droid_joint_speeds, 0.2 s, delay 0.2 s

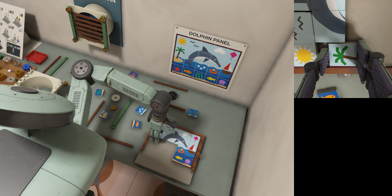R joints -28 107 80 124 70 89 -7, 531 -234 32, 0 0 -100, -100 0 0, 44. Torso joints 592. Base. Camera -91 -403 1040, 61 23 -76, 39 -92 4

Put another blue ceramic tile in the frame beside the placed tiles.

[0.00, 0.00, 0.00, 0.00, 0.00, 0.00, 0.00, 0.55, 0.000, 0.000, 0.000, 0.00]
